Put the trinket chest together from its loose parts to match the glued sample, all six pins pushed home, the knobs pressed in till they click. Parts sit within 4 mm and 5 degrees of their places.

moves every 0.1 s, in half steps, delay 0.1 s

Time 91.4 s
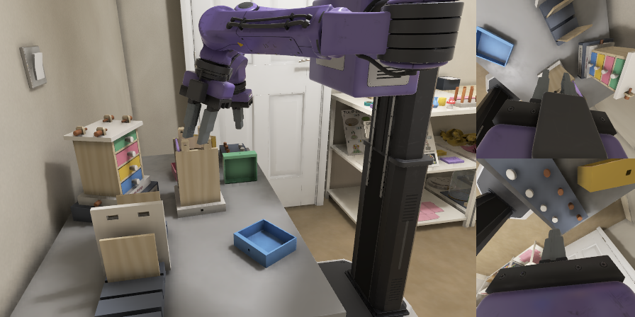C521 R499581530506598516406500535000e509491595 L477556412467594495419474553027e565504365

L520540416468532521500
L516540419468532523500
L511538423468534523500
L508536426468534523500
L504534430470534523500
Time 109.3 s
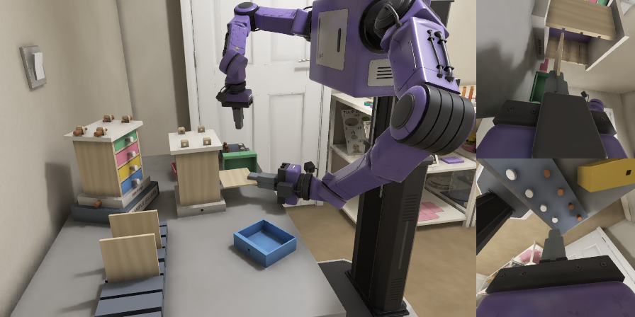C521 R499581530506598516406500535000e509491595 L504594451407500538500400500004e572535372

L476498496
L475500494
L481500495
hold
hold
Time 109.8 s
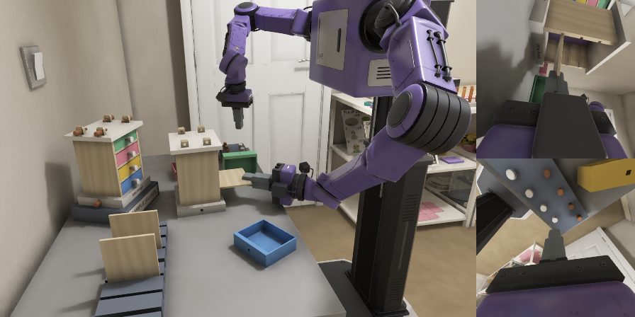C521 R499581530506598516406500535000e509491595 L500594450407500538500400500004e570535372

hold
hold
L471500493
L443500486
L418500482
L412500481
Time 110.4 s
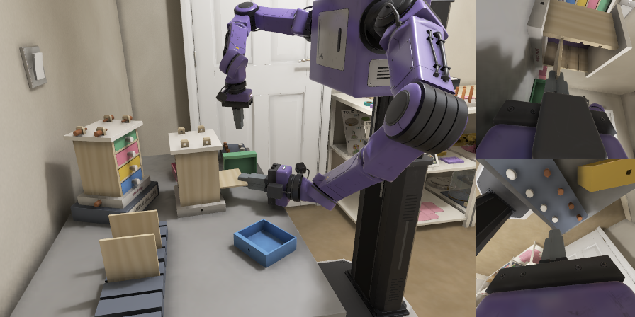C521 R499581530506598516406500535000e509491595 L495594449407500538500400500004e567534373

L422500483e474498508
L438500485
L457500489
L475500492
hold
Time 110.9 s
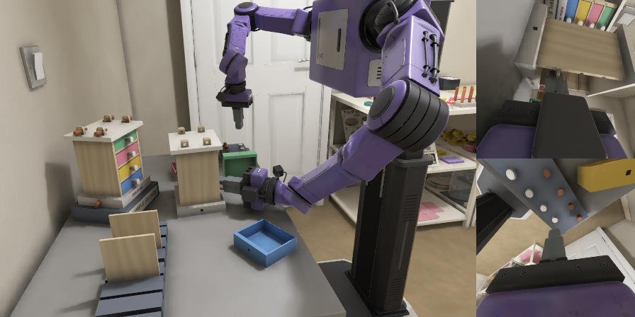C521 R499581530506598516406500535000e508491595 L481594445407500538500400500004e563534374

hold
L498500500
hold
hold
L500500500500500500510
hold
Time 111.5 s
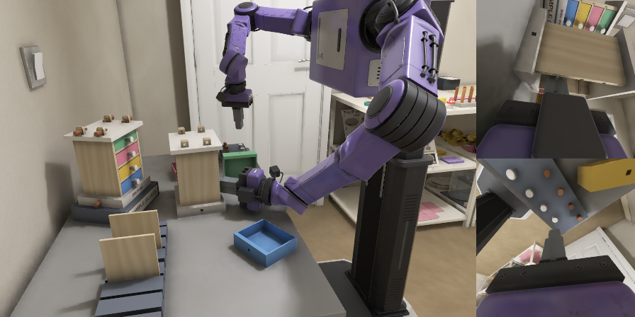C521 R499581530506598516406500535000e508491595 L480594445407500538500400500011e563534374

hold
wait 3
L522500491
L544500481498500500500
L561498474488500498500
L562496472476500496500
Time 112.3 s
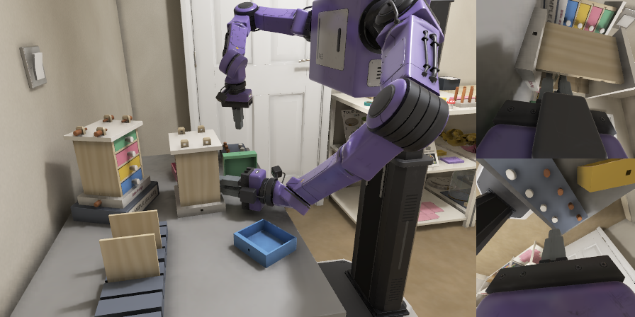C521 R499581530506598516406500535000e508491595 L484594444407500538500400501014e566532372

L552496470465500494500
L538496470457502493508
L522494467453502492500
L510494463451502492500
L501494458451502490500
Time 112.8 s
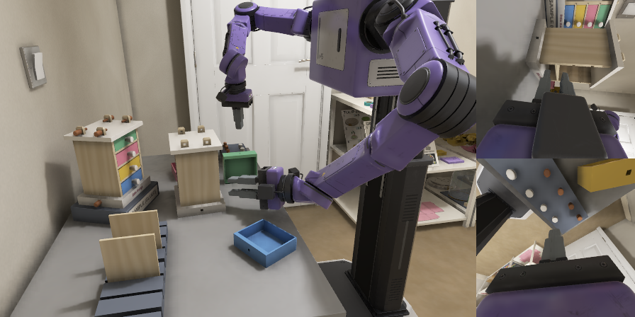C521 R499581530506598516406500535000e508491595 L493593437408514536495404527022e574524367

L490490450451502490500
L481488444451502490500
L472484436451502492500
L463482429451502492500
L456478424451502490500
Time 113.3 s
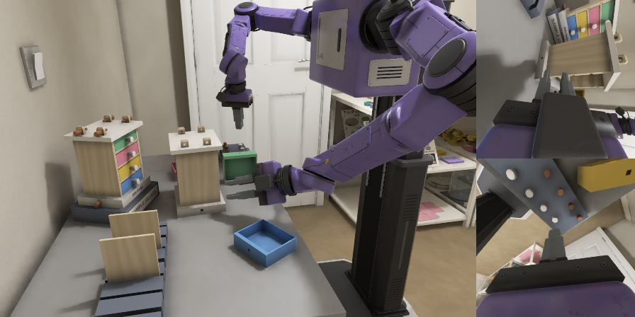C521 R499581530506598516406500535000e508491595 L490591426410532529490419558022e580515363

L451476417451502490500
L452472413451502490500
L452470411451502490500
L456468411451500490500
L460468414451500490500
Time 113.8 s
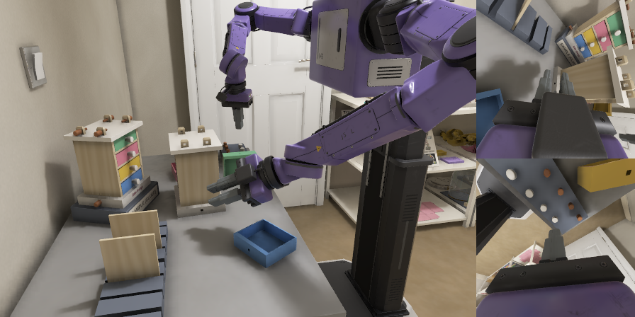C521 R499581530506598516406500535000e508491595 L480586409413546517486444582022e584509362

L463470419451500490500
L466474425451500490500
L469480432451500490500
L467488442449500489500e479502503
L466498452451500490500
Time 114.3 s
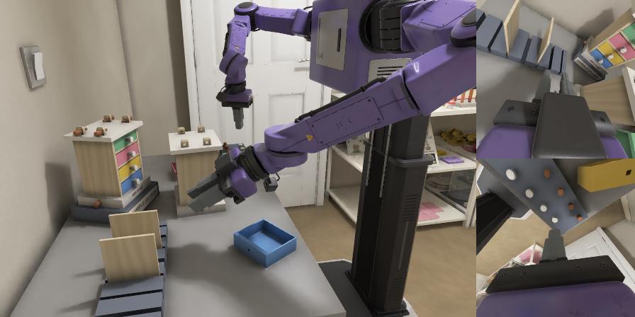C521 R499581529506598516406500535000e508491595 L473580394416555500484475596022e583507362

L461510465459500491500
L457518477469500493500
L466518486
L477514492
hold
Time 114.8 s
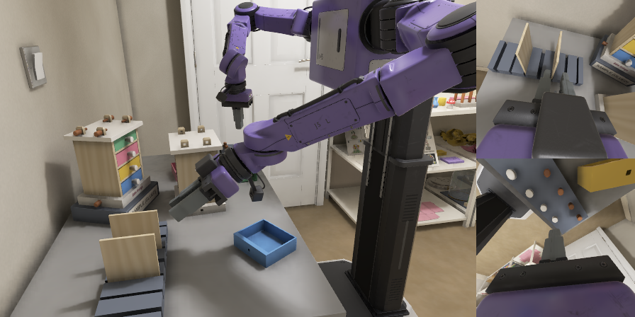C521 R499581530506598516406500535000e509491595 L465582388419558487483499599022e574508363

hold
hold
hold
hold
L484512497
L470522495
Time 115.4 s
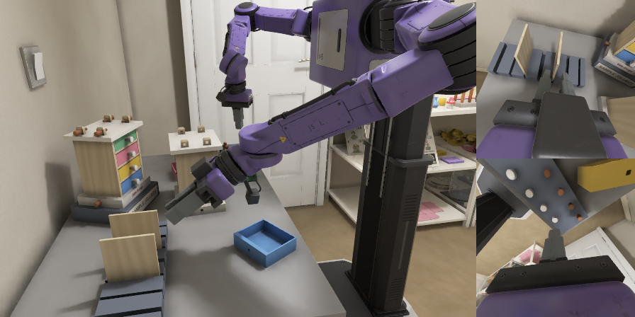C521 R499581530506598516406500535000e509491595 L465583387419558486483500599022e573509363

L457532493
L455534492
L465526494
L478514496
L490506498
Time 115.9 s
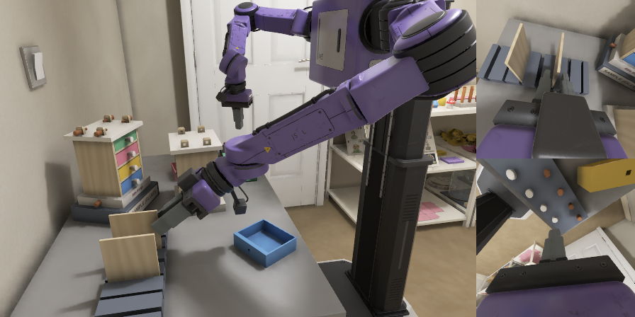C521 R499581529506598516406500535000e509491595 L457589386419558486483500599022e565511366

hold
hold
hold
L500500502500500500478
hold
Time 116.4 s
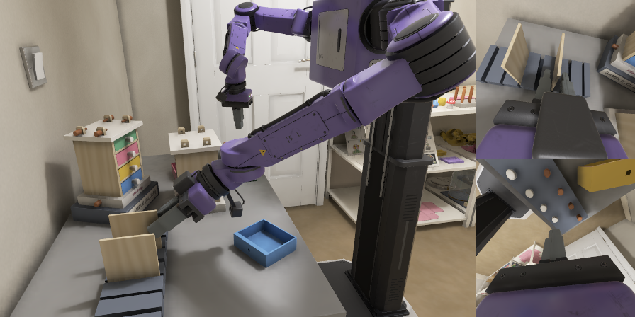C521 R499581530506598516406500535000e509491595 L456589386419557486483500599018e565511366

hold
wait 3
L502476500
L504454501502500502500
L514434502509500506500
L527430507521498510500
